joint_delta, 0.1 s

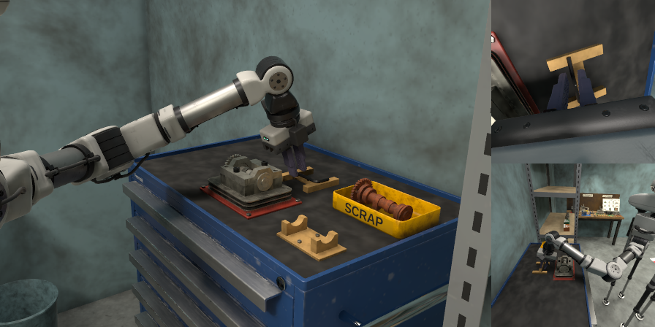R joints -23 80 63 79 117 97 65, 892 -145 993, 31 -9 -94, 87 -37 33, 16. Torso joints 635. Base. Camera -35 -618 1357, 79 52 -32, 55 -84 -1

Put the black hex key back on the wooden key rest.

R498531484509468543489540 B500500500
